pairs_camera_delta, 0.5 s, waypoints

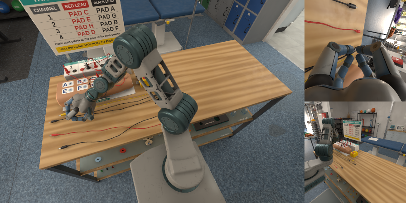R -403 71 706, -75 57 35, -65 -72 -23, 14, tips 0 -18 157, 17 0 156, 0 15 156, -19 0 156. Base. Head -18 56. Camera 1527, 0 -56 -83

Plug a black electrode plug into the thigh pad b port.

position x=-24 y=+2 z=-112 rotation rx=+16.6 ry=+0.3 rz=-7.5 grip=-3 thumb thumb_x=+0 thumb_y=+3 thumb_z=-1 index index_x=-1 index_y=+0 index_z=-1 middle middle_x=+0 middle_y=-1 middle_z=-1 ring ring_x=+2 ring_y=+0 ring_z=-1 | base forward=+0 left=+0 turn_left=+0.0 | head pan=+0.1 tilt=+0.0
